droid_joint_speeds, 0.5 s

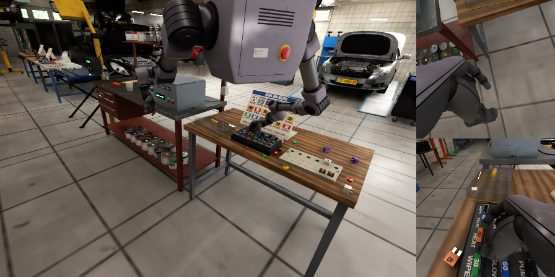R joints -11 34 85 82 -53 -23, 362 -353 71, -15 56 -82, 98 18 -6, 14, tips 13 27 124, 22 68 126, 5 45 63, -12 43 56, -28 40 51. L joints 55 -1 32 6 -90 -46, 598 259 217, -46 34 -82, -51 65 56, 24, tips 15 -20 124, 23 -73 125, 5 -44 74, -11 -40 66, -27 -38 59. Torso joints 664. Base. Camera -567 431 631, 80 -40 -46, -43 -90 4

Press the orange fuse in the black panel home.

[-0.06, 0.06, 0.14, -0.01, 0.02, 0.12, 0.79, 0.002, -0.009, 0.000, 0.001, 0.009, 0.000, 0.000, -0.005, 0.015, 0.000, -0.001, 0.010, 0.002, -0.005, 0.013, 0.00, 0.00, -0.01, 0.00, 0.00, 0.00, 0.75, 0.000, 0.000, 0.000, 0.000, 0.000, 0.000, 0.000, 0.000, 0.000, 0.000, 0.000, 0.000, 0.000, 0.000, 0.000, 0.000, 0.000, 0.000, 0.000]
